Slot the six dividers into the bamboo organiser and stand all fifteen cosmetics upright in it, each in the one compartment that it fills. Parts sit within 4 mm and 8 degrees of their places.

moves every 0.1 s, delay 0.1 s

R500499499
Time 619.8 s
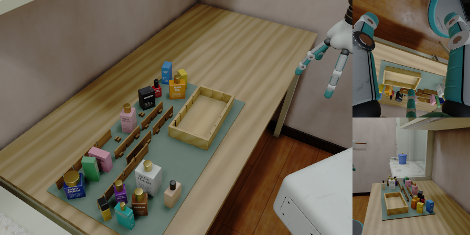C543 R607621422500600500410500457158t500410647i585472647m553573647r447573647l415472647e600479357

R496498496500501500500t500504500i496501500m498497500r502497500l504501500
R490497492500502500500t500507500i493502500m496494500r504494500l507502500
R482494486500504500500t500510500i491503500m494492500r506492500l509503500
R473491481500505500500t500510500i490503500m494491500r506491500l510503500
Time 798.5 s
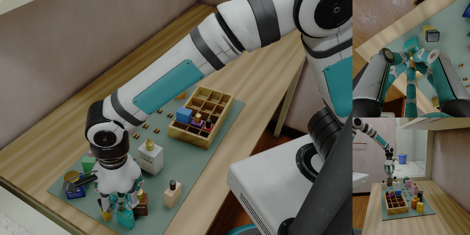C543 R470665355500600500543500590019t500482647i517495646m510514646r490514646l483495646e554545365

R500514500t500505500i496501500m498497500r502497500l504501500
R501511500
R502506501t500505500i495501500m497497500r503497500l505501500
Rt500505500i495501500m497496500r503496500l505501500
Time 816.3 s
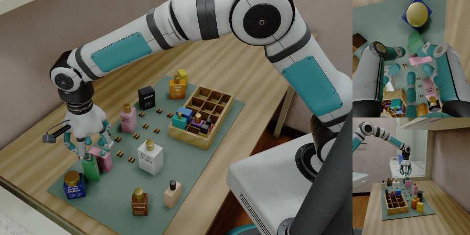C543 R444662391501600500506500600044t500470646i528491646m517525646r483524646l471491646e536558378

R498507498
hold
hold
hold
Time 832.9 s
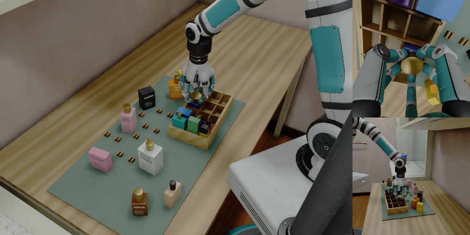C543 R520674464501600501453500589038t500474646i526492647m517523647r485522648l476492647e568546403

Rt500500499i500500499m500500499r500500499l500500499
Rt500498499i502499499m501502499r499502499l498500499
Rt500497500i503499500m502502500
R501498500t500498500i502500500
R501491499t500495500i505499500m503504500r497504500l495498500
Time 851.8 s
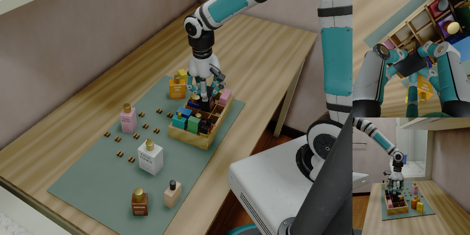C543 R528665458515599502411512545029t500475646i529490646m509520644r491520644l470490646e572542395

R508510501499500506500
R508512501498500507500
R506512501499500506500
R505511500499500504500
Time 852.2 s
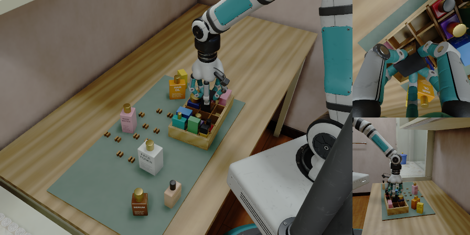C543 R530670459507600500411506545029t500475646i529490646m509520644r491519644l470490646e574542396

R503508500t500520488i471509484m503477490r497478491l529509484
R502503500500500501500t500507497i489503496m499494498r500494498l511503496
Rt500499500i500501500m500501500r500501500l500500501
Ri501500500r499501500l499500500
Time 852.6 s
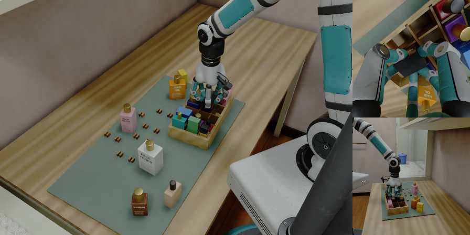C543 R530673459503600500411503544030t500475646i530490646m509520644r491520644l469489646e573543398

Rm501501500
Rt500501499i500500499m502501500r499501500l500500499
Rt500499499i502500499m503503500r497503500l498500499
Rt500493500i506498500m510509502r491508502l494499500
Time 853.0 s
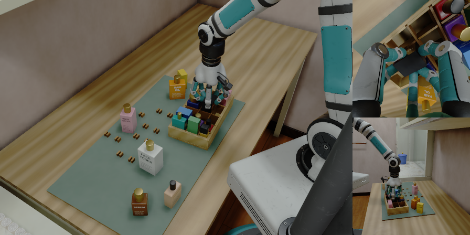C543 R531673459503600500411503545032t500472647i532489646m508521644r491521643l467489647e574543398

Rt500491500i508498501m513511503r487510503l494498500
Ri505499501m514512503r487511503l496499500
Rt500497500i501500500m511509502r490508502l499500500
Ri498501500m505503501r497502501l502501500
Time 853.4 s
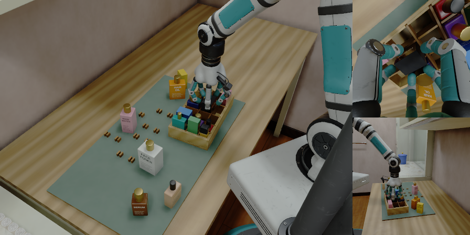C543 R530673459503600500411503545051t500465646i537488646m518528645r482527645l462488647e573543398

Rt500501500i497501500m499498500r501499500l503501500
Ri497501500m496496500r503498500l503501500
hold
Rr502499500
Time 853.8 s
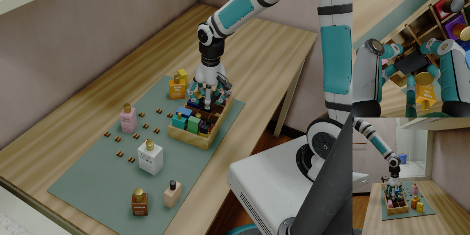C543 R530673459503600500411503545060t500464646i536488646m524531647r477530647l464488646e573543398

hold
hold
R501492500
R499484501t500501500i499500500m498499500r502499500l501500500
R493478508t500505500i496501500m497496500r503496500l505501500
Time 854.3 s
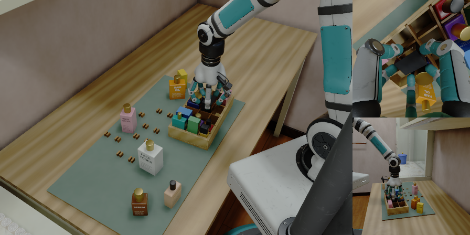C543 R530673459503600500411503545057t500464646i535489646m522529647r478529647l465489646e574543398

R485476517500499501500t500508500i492502500m495493500r505493500l508503500
R475478527500498501500t500510500i490503500m494491500r506491500l510504500
R468482535500498501500t500503499i496502498m497496498r503496498l505502498
R463488539500498502500t500512495i483506492m489485492r511485492l518506492
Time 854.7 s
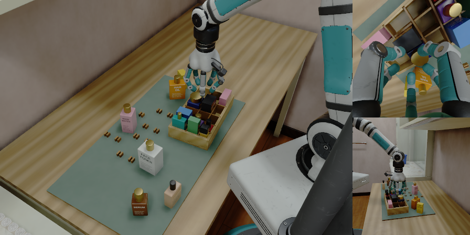C543 R524663466502600500410502543043t500471646i529490647m517524647r483524647l471491647e573543398

R463493539500498502500t500501500i499501500m499499500r501499500l501500500
R468501534t500502501i500500502m500500502r500499502l500500502
R475507527501499501500t500497503i505498504r496505504
R484510517501499502500t500509496i488504494m492489494r508489494l513504494
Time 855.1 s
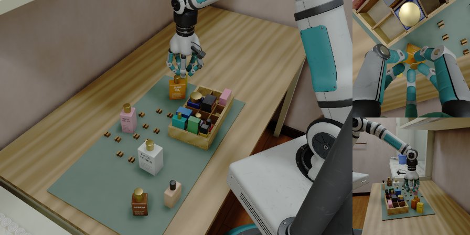C543 R510660480501600499409501541026t500477644i521494643m512516644r488516644l480494644e563552410

R493510508t500500501i500500501m500500501r500500501l500500501
R499506503t500503499i496501499m497496498r503496498l504501498
Rt500495503i506498504m504506504r496506504l493498504
Rm503504502r497504502
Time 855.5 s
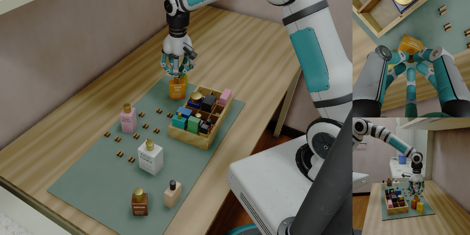C543 R503665487500600500409500540023t500479645i520494645m511515645r489515645l481494645e559556415

hold
R501501499t500499500
R501507500500499500500
R501514500t500502500i498500500m499498500r501499500l502500500
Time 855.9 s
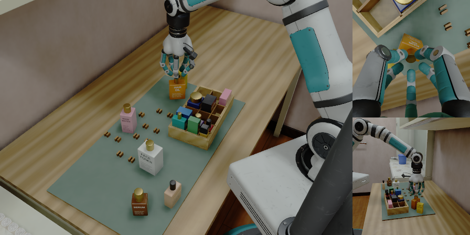C543 R503665487500600500409500540031t500476647i523493647m514518647r486519647l477493647e559556415

R502516500t500505500i495502500m497496500r503496500l505501500
R502513500l506502500
R502507500t500505500i495502500m496496500r503496500l506502500
Rt500505500i495502500m496495500r503495500l506502500
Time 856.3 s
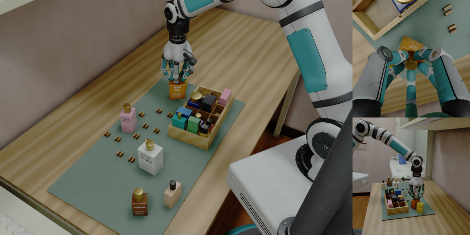C543 R503671487500600500408500540024t500480647i520494647m512516647r488516647l481494647e558558417

Rt500505500i495502500m499499500r503496500l506502500
Rt500501499i497501499m498497498r501498499l503501498
Rt500510494i484505491m490486490r509487491l516505490
Rt500519487i472508479m482475479r517477480l528509479
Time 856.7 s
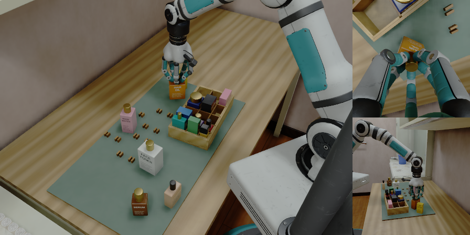C543 R504672487500600500408500540020t500482648i518495648m511515648r489515648l484495648e558558417

R501498499t500525482i465511471m478470471r521471472l535511471
R501490499t500524483i466511472m479471472
R501481499500499500500i467510473m479471473
R506470498500496500500t500523484m480471473
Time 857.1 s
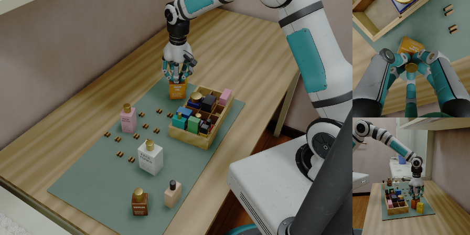C543 R504671487500600500408500540016t500484645i516495646m509514646r490513646l485495646e558558417

R512463496499490499500
R524460492498480499500
R534464487497472499500
R540472485496467499500
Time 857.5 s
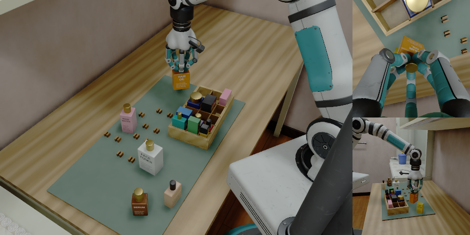C543 R508657485501600499403501524016t500484645i516495646m509514646r490513646l485495646e563552411

R542480485495464499500
R542490485495464499500
R541498485495466499500
R534510487496471499500
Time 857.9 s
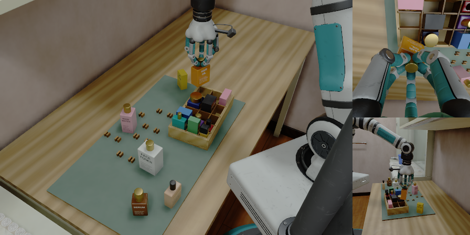C543 R526648479503600494403502474016t500484645i516495646m509514646r490513646l485495646e573545404

R525518491497479500500
R514519495498488500500
R506515498
R502508499
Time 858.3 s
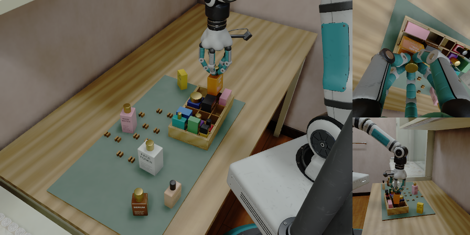C543 R536655475506599491417500445016t500484645i516495646m509514646r490513646l485495646e576544402

hold
hold
hold
R502501498499499501500
R503504497498498502500
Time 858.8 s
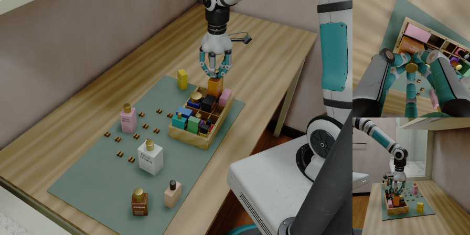C543 R537657475506599491417500444016t500484645i516495646m509514646r490513646l485495646e576544403

R503504497498498502500
R502502499
R501501500t500523485r521473473l533512472
R501502500
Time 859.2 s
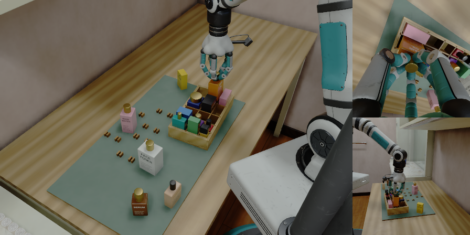C543 R537659474505599489418497442016t500484645i516495646m509514646r490513646l485495646e576545404

R500502503
R499501506
R499502504
R501504500501500501500
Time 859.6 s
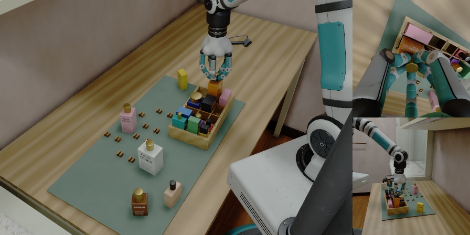C543 R537660475505599489418497442016t500484645i516495646m510514646r490513646l485496646e575545406

R503507495503500502500
R505510492505500503500
R505513492506500503500
R504514494506500503500
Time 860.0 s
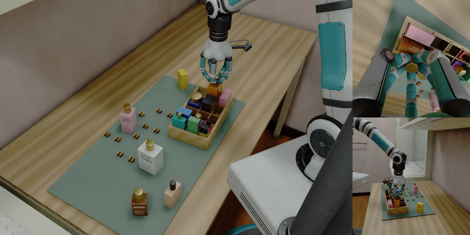C543 R537664474502600492418497442016t500484645i516495646m510514646r490513646l485496646e576545404

R503512497504500502500
R502509498502500501500t500517489i473508481m484477481r517478481l526509481
R501505499t500506497i490503495m494491495r506492495l510503495
Rt500499500i500500501m500500501r500500501l500500501
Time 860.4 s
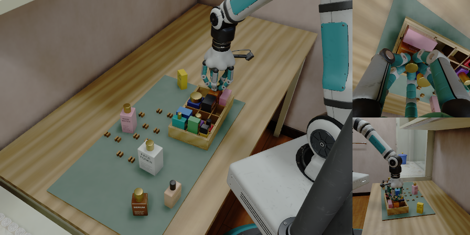C543 R538670473499600498418499442017t500484645i516495646m510514646r490513646l485495646e576544403

R501500500i501500500m500501500r500501500l499500500
Rt500500499m500500499r500500499
Rt500500499i500500499m500500499r500500499l500500499
Rt500498499i501499499m501501499r499502499l498500499
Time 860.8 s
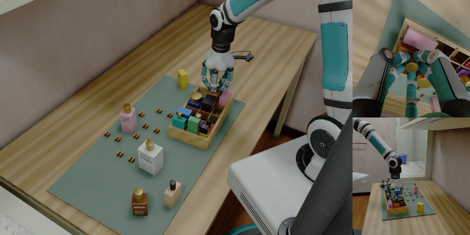C543 R538670473499600499418499442021t500482646i518495647m511515647r489515647l483495647e576544403

R501498499t500499500i500500499m500501499r499501499l499500499
R501491499t500495500i504498499m503504499r497504499l495498499
R501483499t500492501i508497499m505506500r495506500l492497500
R500479501t500489501i510496500m506509500r493509501l489496500
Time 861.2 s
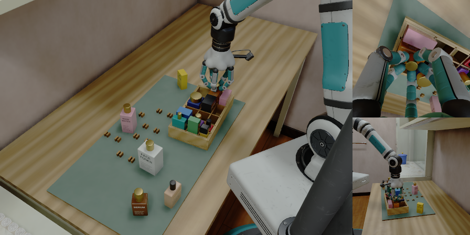C543 R538668473499600498418499442026t500479645i520494646m512517646r488517645l481494646e576544403

R498480503500501501500t500491501i510497501m506508501r494508501l490497501
R491487511500503500500
R483494519500504500500t500497500
R473501529500506500500l498499500
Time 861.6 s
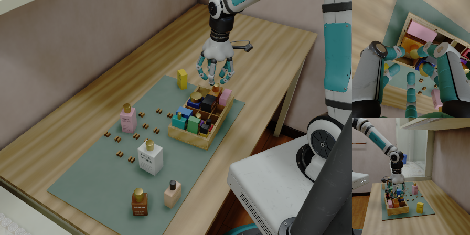C543 R535661476499600499417499444047t500469647i530490647m519526647r482525646l470491646e577543401

R466505536501508500500
R463510539501509499500
R462512539501509500500
R467513535501508500500
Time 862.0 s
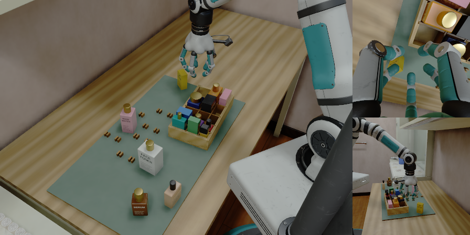C543 R520665491501600499411500454049t500468646i531490647m519526647r481526646l469490646e568552413

R473513529501506501500
R482512519501504501500
R490510511501503501500
hold
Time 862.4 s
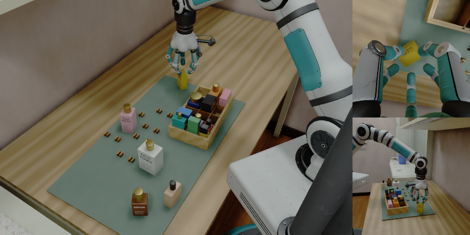C543 R509670502500600499408500462049t500468646i531490647m519526647r481526646l469490646e559563424

R500501501
hold
R502499499500500500500
R502500499
R501505499
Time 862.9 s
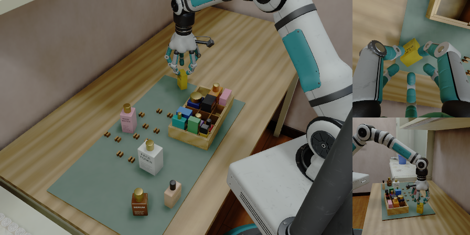C543 R509671503500600500407500463049t500468646i531490647m519526647r481526646l469490646e559565425

R501510500t500501500i498500500m499498500r501499500l501500500
R501512500t500505500i495501500m497496500r503496500l504501500
R502510500
R502506499t500505500i495502500m497496500r503496500l504501500
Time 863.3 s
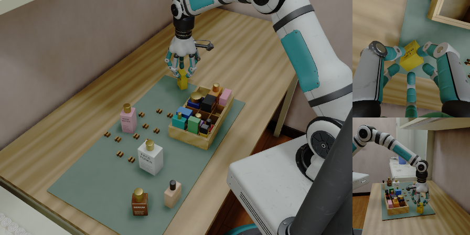C543 R509676503500600500407500463044t500470646i528491647m518524647r482524647l471490646e558566427

Rt500505500i495502500m497495500r503496500l504502500
Rt500504500i499500500m497496500r503496500l500500501
Rt500505500m497495500r503496500l499500500
Rt500505500i500500499m499499499r500499500l500500499
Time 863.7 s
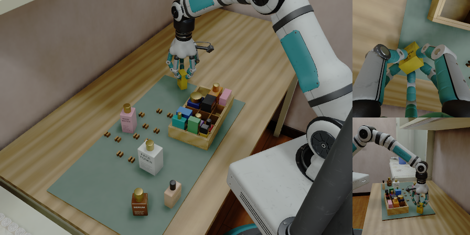C543 R509677503500600500407500463033t500476646i526491648m515520647r485520647l472491647e558567427

hold
Rt500505500
Rt500504498i491503497m495493497r505493497l508502497
Rt500513492i478507489m486481488r514481488l522507490
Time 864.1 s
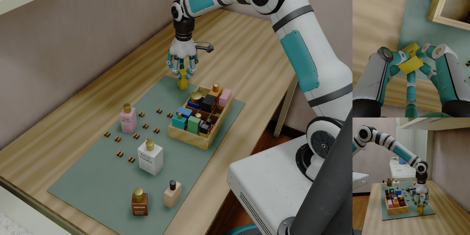C543 R509677503500600500407500463030t500480647i527492647m514520646r485520647l471491647e558567427

Rt500521486i467510479m480471478r520472478l533510480
Rt500523484i466511476m481471476r519472477l535511477
Rt500523484m487473479r513474480
R501497499m489473481r511475482
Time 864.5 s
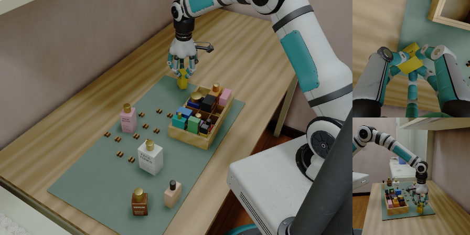C543 R509677503500600500407500463020t500481645i524492646m506516644r493516644l474492646e558567427

R501491500i466510477m490473481
R501483499m491472481r510474482
R503475494500502500500
R506469487500504499500m492472481r509473482
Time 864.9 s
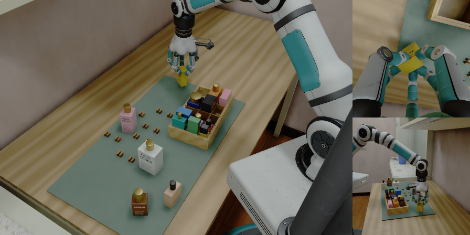C543 R509672503500600500407500463020t500481645i524492646m507516644r493516644l474492646e558565426

R510467476500509498500
R513469465500514497500t500524484m493471481r508473482
R516473458501516497500
R517476455501517496500i466510476m494471481r507473482l534511477
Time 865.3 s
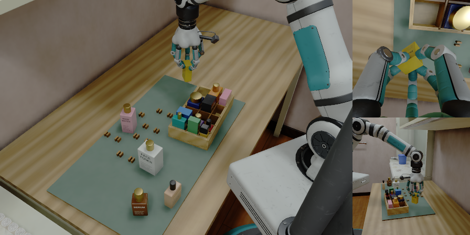C543 R513659491503600501403503478019t500481645i524492646m507515644r493516644l474492646e563555416

R518480453500519496500
R518484452500519496500i466511476m495471482r506473483
R519487451501519496500
R519490450502519496500m496471482r504473483
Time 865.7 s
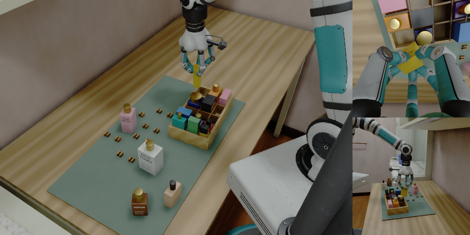C543 R519652474508600501400508501019t500481645i524492646m507515644r493516644l474492646e570545401

R519494450502520496500
R518499451502520496500i465511475m497470482l534511476
R516506456501517496500m498470482r503472483
R514513463501514497500
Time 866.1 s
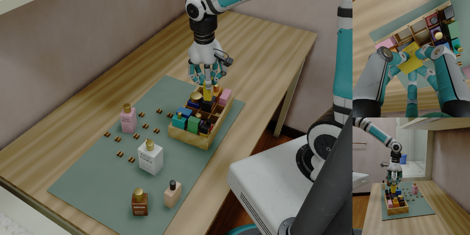C543 R528650451514599502407513533019t500481645i524492646m507515644r492515644l474492646e579539386

R509521477501509498500m499470482r502472484
R505525489500504499500
R502523497
R501516500i466512475m500470483r500472484l535512476
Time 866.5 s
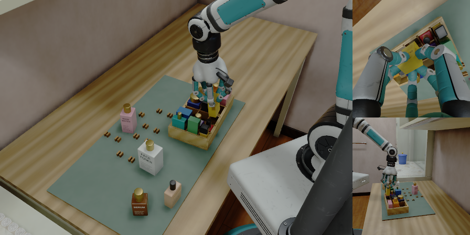C543 R531659442517599501411515544019t500481645i524492646m508515644r492515644l474492645e580538383

R501508500
hold
Ri465512474m501469483r499472485
hold
hold
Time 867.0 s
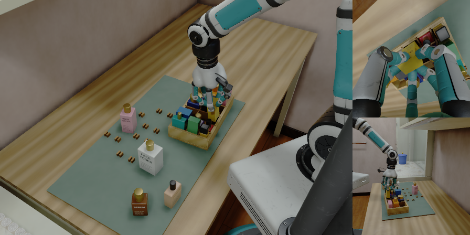C543 R531663442517599501411515543020t500481645i524492646m508515644r492515644l474492645e578539386

R502502500500501500500i465512475r498471485
R503505501501502499500
R502505500m502470484r497471485l535512475
R500504500
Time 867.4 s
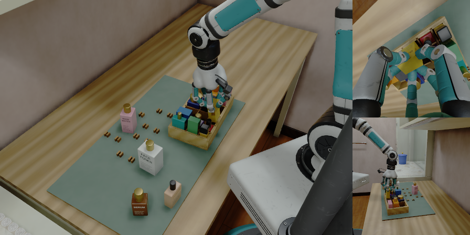C543 R531664442518598501412515545020t500481645i524492646m508515644r492515644l474492646e578539386

R498502499
R495502498
R496502498500500501500
R500504499500500502500
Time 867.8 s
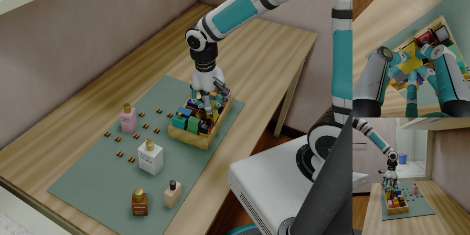C543 R530666442518598501412515545020t500481645i524492646m508515644r492515644l474492645e576539387

R506508500499500504500i464512474l535511475
R510511501499500507500
R510512501499500509500
R508512501499500509500t500525483i465511474m502471484r497472485l535511476
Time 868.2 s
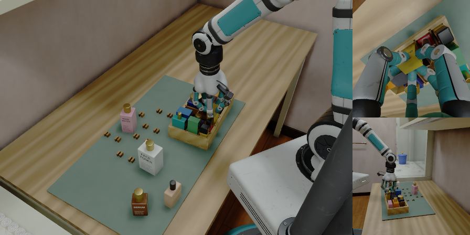C543 R532670442510599500411509545020t500481645i524492646m508515644r491515644l474491645e577539388

R505511501499500506500
R503508500t500519488i472509482m499477488r500479489l528509483
R501504499t500507497i490503496m499493497r501493498l510503496
R501501499t500499500i500500501m501500500r499500500l500500501
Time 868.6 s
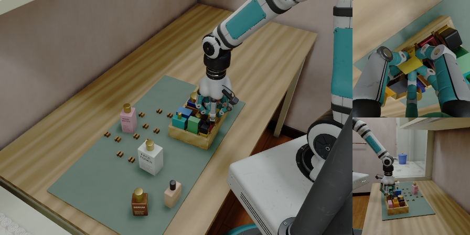C543 R533674443504600499411504545020t500481645i524492646m508515644r492515644l474491646e578539389

Ri501500500m501500500r499500500l499500500
Rt500500499m501500499r499500499
Rt500500499i500500499m501500500r499500500l500500499
Rt500498499i502500499m503502500r497502500l498500499
